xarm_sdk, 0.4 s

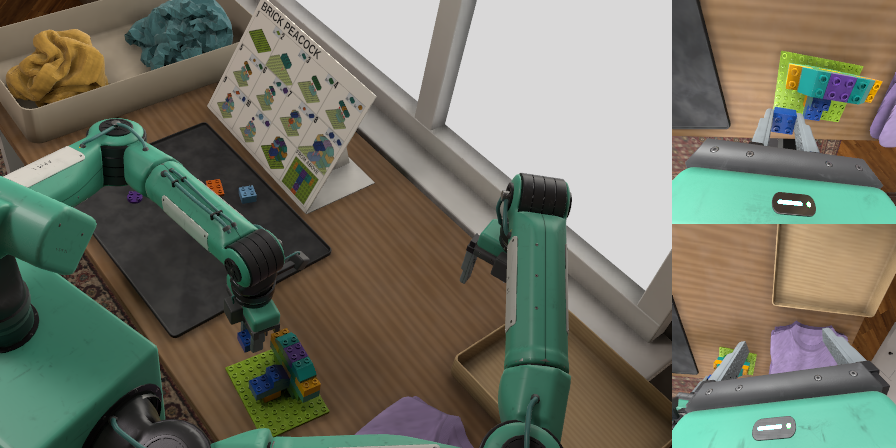R 623 -417 278, -1 0 -100, 0 -100 0, 110. L 409 -95 105, 1 0 -100, -44 -90 -1, 30. Camera -204 -578 1225, 60 34 -73, 58 -81 10
right.set_servo_cartesian([623.4, -417.1, 278.3, -179.9, 0.3, 0.0])
right.set_gripper_position(850)
left.set_servo_cartesian([408.6, -95.2, 105.4, -179.7, -0.3, -25.9])
left.set_gripper_position(235)

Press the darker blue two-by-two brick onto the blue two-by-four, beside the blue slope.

right.set_servo_cartesian([623.4, -417.1, 278.3, -180.0, 0.3, 0.0])
left.set_servo_cartesian([378.0, -145.1, 93.3, -180.1, -0.5, -24.9])
left.set_gripper_position(11)
